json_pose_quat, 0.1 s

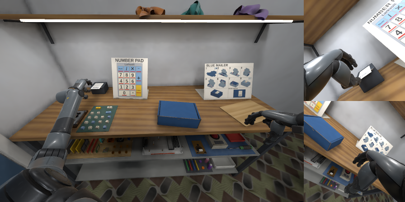R 548 -250 1019, 8 3 -100, 93 37 8, 75, tips 16 1 124, 28 92 125, 6 92 125, -13 40 66. L 576 770 986, 67 33 -67, -60 -29 -75, 33, tips 17 -22 124, 26 -71 124, 6 -72 125, -13 -40 66. Base. Head 24 36. Camera 130 36 1359, 74 33 -58, 41 -91 0
{"right": {"position": [0.548, -0.250, 1.019], "rotation": [0.024, 0.562, 0.826, 0.032], "gripper": 0.075, "thumb": [0.016, 0.001, 0.124], "index": [0.028, 0.092, 0.125], "middle": [0.006, 0.092, 0.125], "ring": [-0.013, 0.040, 0.066]}, "left": {"position": [0.576, 0.770, 0.986], "rotation": [0.349, -0.773, 0.485, -0.213], "gripper": 0.033, "thumb": [0.017, -0.022, 0.124], "index": [0.026, -0.071, 0.124], "middle": [0.006, -0.072, 0.125], "ring": [-0.013, -0.040, 0.066]}, "base": [0.000, 0.000, 0.000], "head": [0.421, 0.620]}

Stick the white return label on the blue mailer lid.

{"right": {"thumb": [0.017, 0.002, 0.124], "ring": [-0.013, 0.041, 0.066]}, "left": {"position": [0.580, 0.772, 0.979], "rotation": [0.348, -0.773, 0.485, -0.213], "gripper": 0.032, "thumb": [0.017, -0.023, 0.124], "index": [0.026, -0.070, 0.124], "middle": [0.006, -0.071, 0.125]}, "head": [0.418, 0.622]}
